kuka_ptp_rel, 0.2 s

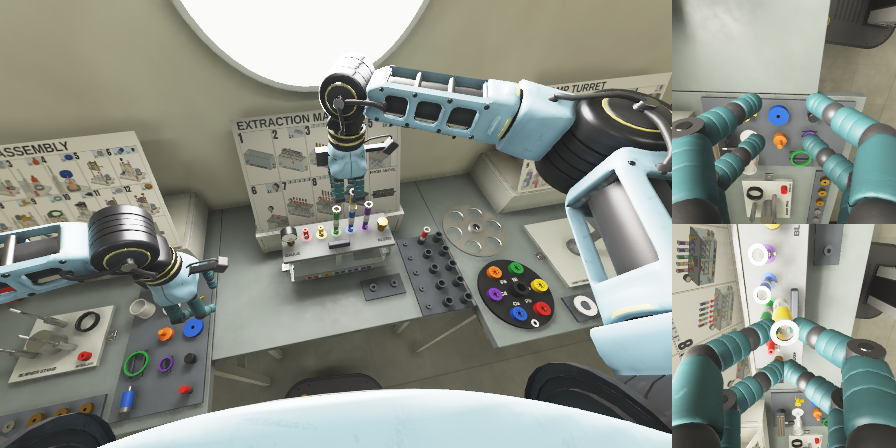R joints 94 24 -91 91 -87 91 61, 477 -56 314, -1 -1 -100, -100 -10 1, 7, tips 18 -11 129, 19 12 131, -19 5 128, -19 -5 128. L joints 106 75 -124 140 -102 75 -108, 317 244 220, 0 0 -100, -99 -12 0, 32, tips 19 24 131, 19 -24 131, -19 -24 131, -19 23 131. Torso joints 828. Base. Head -5 55. Camera 126 -5 717, 57 -5 -82, -9 -100 0

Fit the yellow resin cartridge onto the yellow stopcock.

R: PTP_REL {A1 -0.18, A2 -6.93, A3 -1.00, A4 -7.14, A5 0.09, A6 -1.05, A7 -0.28}
R: GRIP(0.0)
L: PTP_REL {A1 -0.03, A2 -0.09, A3 -0.01, A4 0.02, A5 -0.05, A6 -0.03, A7 0.11}
L: GRIP(31.6)
